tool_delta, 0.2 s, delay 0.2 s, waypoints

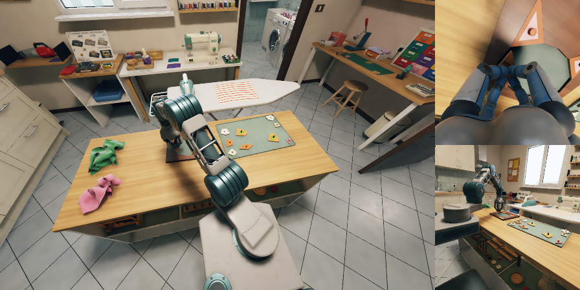R -264 698 558, 1 100 1, 99 -1 -16, 7, tips 0 -12 158, 13 0 157, 0 14 157, -13 0 158. Base. Camera 752, 0 78 62, 100 0 0

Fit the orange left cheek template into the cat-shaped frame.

R500500501500500501493t500507497i491501495m499489494r511501495 B500500500
